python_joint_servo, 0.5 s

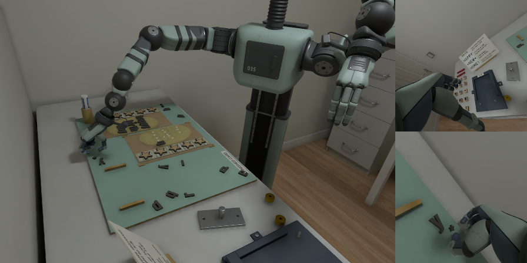R joints 99 39 45 66 38 11 -29, 636 -389 31, 0 0 -100, 89 -46 0, 15, tips 14 21 91, 14 59 92, 5 37 62, -8 34 55. L joints 153 52 53 105 70 -11 -40, 504 295 347, 0 0 -100, -100 0 0, 81, tips 13 10 103, 18 -89 104, 3 -89 105, -11 -90 102. Torso joints 746. Base. Camera 1115 298 584, -75 -43 -50, -52 85 5
right.servo_j([1.731, 0.675, 0.794, 1.159, 0.656, 0.195, -0.508])
right.gripper.move(0.015)
right.move_thumb(0.014, 0.021, 0.091)
right.move_index(0.014, 0.059, 0.092)
right.move_middle(0.005, 0.037, 0.062)
right.move_ring(-0.008, 0.034, 0.055)
left.servo_j([2.663, 0.905, 0.924, 1.829, 1.225, -0.189, -0.702])
left.gripper.move(0.081)
left.move_thumb(0.013, 0.010, 0.103)
left.move_index(0.018, -0.089, 0.104)
left.move_middle(0.003, -0.089, 0.105)
left.move_ring(-0.011, -0.090, 0.102)
torso.move(0.746)
base.move(0.000, 0.000, 0.000)

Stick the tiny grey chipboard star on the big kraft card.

right.servo_j([1.707, 0.658, 0.794, 1.130, 0.650, 0.193, -0.496])
right.gripper.move(0.012)
right.move_thumb(0.014, 0.023, 0.090)
right.move_index(0.014, 0.055, 0.090)
right.move_ring(-0.009, 0.034, 0.055)
left.servo_j([2.662, 0.904, 0.924, 1.827, 1.224, -0.189, -0.702])
